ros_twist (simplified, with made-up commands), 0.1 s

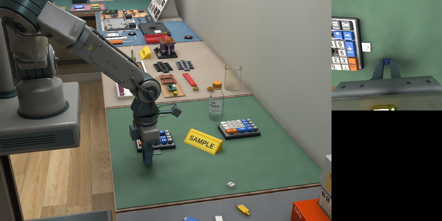R 363 -265 15, 0 1 -100, 14 -99 -1, 16. Base. Camera 249 -1245 652, 15 88 -44, 98 -18 -2

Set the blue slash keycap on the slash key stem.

twist: {linear: {x: 0.000, y: 0.000, z: 0.025}, angular: {x: 0.00, y: 0.00, z: 0.00}}
gripper: {position: 0.011}
cmd_vel: {linear: {x: 0.000, y: 0.000}, angular: {z: 0.00}}
